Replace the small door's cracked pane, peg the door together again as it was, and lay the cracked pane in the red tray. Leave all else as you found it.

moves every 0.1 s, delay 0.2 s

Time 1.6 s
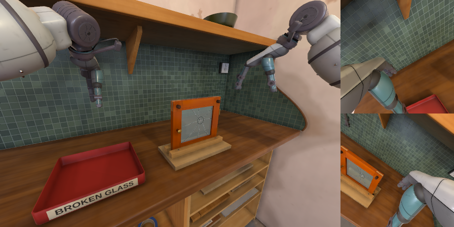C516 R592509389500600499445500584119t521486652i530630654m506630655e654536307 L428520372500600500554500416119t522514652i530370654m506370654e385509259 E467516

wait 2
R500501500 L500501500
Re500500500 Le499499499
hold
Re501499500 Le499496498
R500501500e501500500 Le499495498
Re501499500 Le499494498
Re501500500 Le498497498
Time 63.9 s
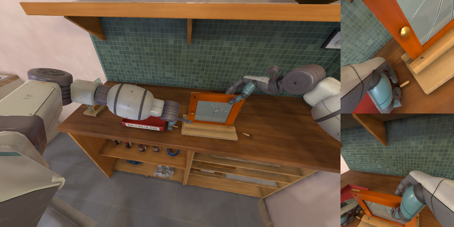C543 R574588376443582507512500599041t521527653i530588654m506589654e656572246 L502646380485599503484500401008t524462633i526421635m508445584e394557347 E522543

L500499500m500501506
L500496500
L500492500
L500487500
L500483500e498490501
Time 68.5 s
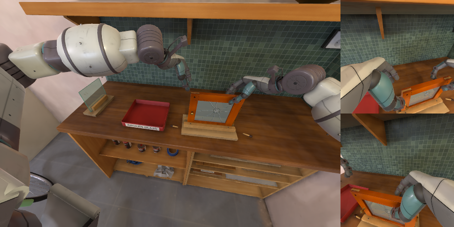C543 R574588375443582507512500599041t521527653i530588654m506589654e656572246 L523571380550586493487500401058t521482653i530403655m506403654e376536337 E522543

L523507500500500496500
L515506500
L509504500500500498500
hold
hold
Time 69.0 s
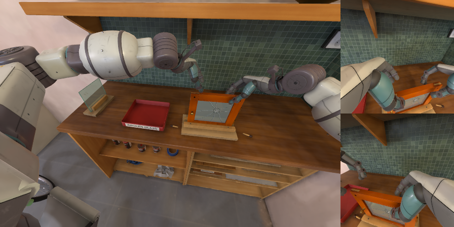C543 R574588375443582507512500599041t521527653i530588654m506589654e656572246 L536573380556582492486500401058t521482653i530403655m506403654e387539344 E522543

hold
hold
Rt501503500i500498500m499498500 L500504500t500497500i500503500m500503500
R500501500t501505500i500496500m499496500 L501508500t500495500i500505500m500505500
R500501499t500505500i500496500m500496500 L502514500i500505500m500505500e501503500
R499500499499500500500t500504500i500496500m500496500 L503519500t500496500i500505500m500505500e502505501
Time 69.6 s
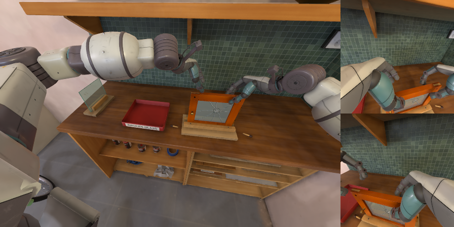C543 R574588376443582507512500599040t521528653i530588654m506588654e656572246 L537573380557582492486500401057t521481653i530403655m506404654e387540344 E522543

Rt500504500i500496500m500496500 L505520500t500496500i500505500m500505500e503508502
Rt500504500i500496500m500496500 L506521499t500496500i500505500m500505500e506510503
Rt500504500i500496500m500496500 L508517499t500496500i500505500m500505500e507508504
Rt500504500i500496500m500496500 L509515499t500496500i500505500m500505500e508507504
Rt500504500i500496500m500496500 L508512498t500496500i500505500m500505500e507506504
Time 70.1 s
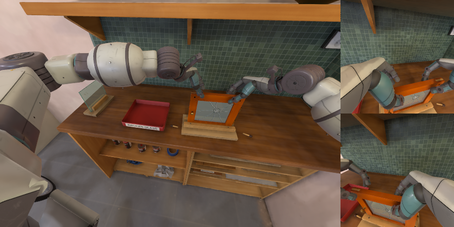C543 R574589375443582506512501599026t522535653i530581654m506582654e656572246 L539583380557582492486500401041t521474653i530412655m506412654e389544345 E522543

Rt500504500i500496500m500495500 L506505499t500496500i500505500m500505500
Rt500499500i500496500m500495500 L502504499t500496500i500505500m500505500
R500501500t500508498i500495499m500498499 Lt500495500i500505500m500505500
Rt503528490i499483494m501492496 L500500500t500495500i500505500m500505500
Rt505545479i499473487m501487493 Lt500495500i500505500m500505500
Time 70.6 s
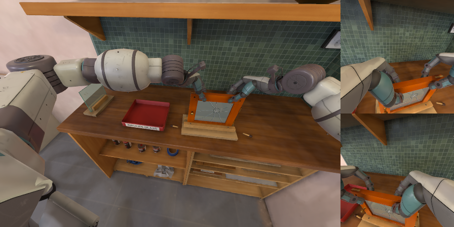C543 R574588375443582506512500599017t522538654i530576655m506576655e656572246 L542588380557582492486500401028t521468653i530420655m506420655e392546347 E522543

Rt507549475i499469485m501484493 Lt500495500i500506500m500505500
Rt507549475i501468485m501483493 Lt500495500i500501500m500500499
Rt507548475 Lt500492498i500507498m500504498
Rm500484492 Lt503472490i500519492m500510495
Lt506457479i499531485m500517492
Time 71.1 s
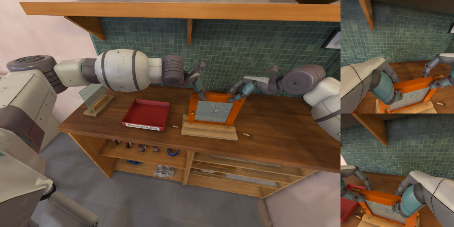C543 R574589375443582506512501599013t522541653i530575654m507575654e656572246 L542588380557582492487500401017t521463654i530425655m506425655e392546347 E522543

Lt507452475i499534483m501519491
Li498534483
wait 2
R500499500 L500498500
R500497500 L500497500
R500494500 L500495500
R500491500 L500493500
